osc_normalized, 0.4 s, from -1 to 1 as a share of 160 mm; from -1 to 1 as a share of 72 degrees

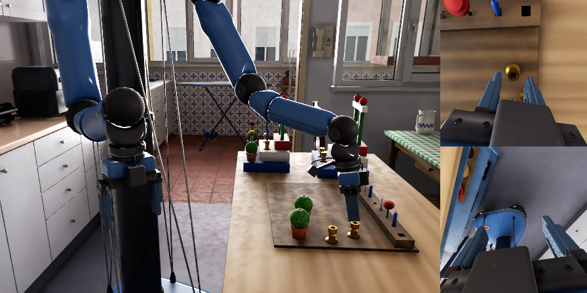R 480 -215 166, 0 0 -100, 0 -100 0, 94. L 627 326 78, 16 13 -98, 62 -78 0, 40. Base. Camera 1123 -431 495, -80 54 -27, 56 83 0

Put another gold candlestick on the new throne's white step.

[0.000, 0.000, 0.000, 0.000, 0.000, 0.000, -1.00, 0.026, 0.017, -0.150, 0.000, 0.000, 0.000, 0.15, 0.000, 0.000, 0.000]
